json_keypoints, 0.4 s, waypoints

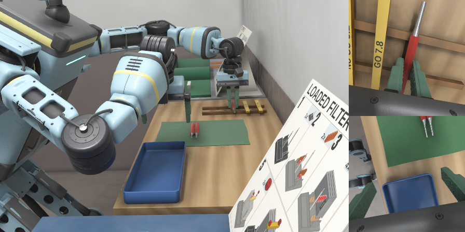R 449 -111 98, -1 35 -94, 100 0 -1, 110. L 644 297 24, 1 0 -100, -100 -2 -1, 13. Base. Camera 598 -1193 413, -11 96 -27, 99 10 -6
{"right": {"points": [449.4, -153.7, 210.8, 383.7, -111.5, 98.9, 513.7, -111.5, 98.0]}, "left": {"points": [643.1, 297.0, 144.0, 627.4, 296.7, 23.8, 660.4, 297.3, 24.1]}, "base": [0.0, 0.0, 0.000]}

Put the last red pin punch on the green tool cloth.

{"right": {"points": [449.3, -153.8, 210.9, 383.6, -111.5, 98.9, 513.6, -111.6, 98.1]}, "left": {"points": [607.8, 248.0, 177.0, 598.9, 247.6, 56.9, 618.9, 247.9, 57.1]}}
